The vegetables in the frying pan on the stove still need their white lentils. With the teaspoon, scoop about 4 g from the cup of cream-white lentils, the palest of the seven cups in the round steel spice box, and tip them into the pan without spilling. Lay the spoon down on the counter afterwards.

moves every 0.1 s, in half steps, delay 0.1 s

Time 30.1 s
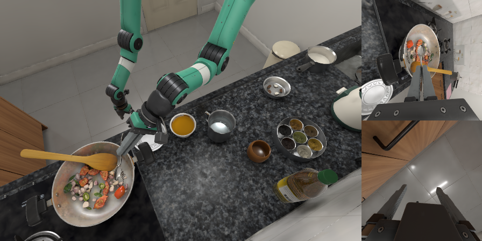C561 R413727378498600497404499529080e440625418 L452628295435564458437424482005e521608366

L677526531450528454500
L681532529455528450500
L683536528458528447500
L685536529461526446500
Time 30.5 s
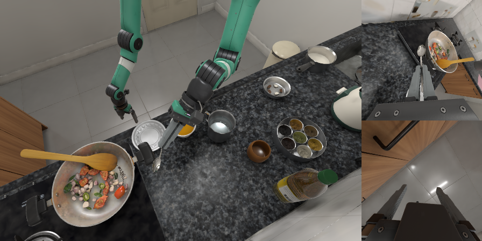C561 R414727379498600497404499529080e440625418 L482632300445566449419444515005e535621377

L686538527464528446500
L689538527467528443500
L690540525473526442500
L685540529483514452500
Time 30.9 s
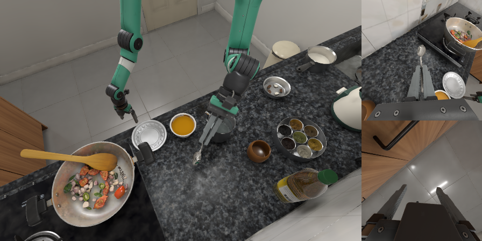C561 R414727379498600497404499529080e440625418 L515638305458570442410478538005e547627389

L679542532494498465500
L669546537506478481500
L663548540511464492500
L659552540514456499500
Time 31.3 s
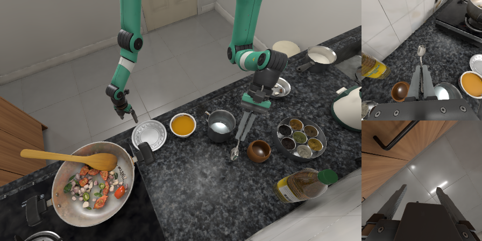C561 R414727379498600497404499529080e440625418 L545645311473575439407496536005e553629398

L659556540515454502500
L658560537517454502500
L656562536517452502500
L654566535517452502500
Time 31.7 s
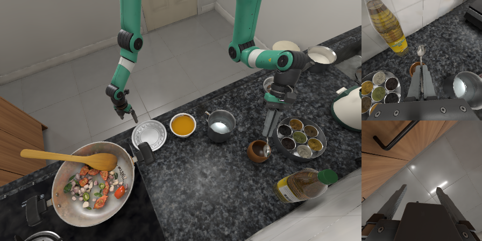C561 R414727379498600497404499529080e440625418 L572654317487580441401492510005e555630403

L649568532515454502500
L630560526513462501500
L605550521512468500500
L570534514507478499500
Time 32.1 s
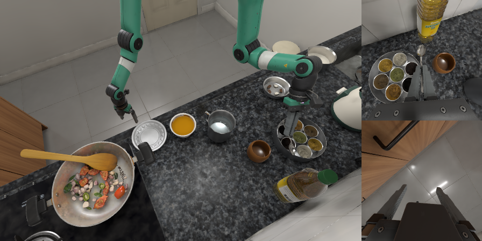C561 R414727379498600497404499529080e440625418 L596665323500584446402490485005e559629401

L544522508504486500500
L523512504503492499500
hold
L504502500
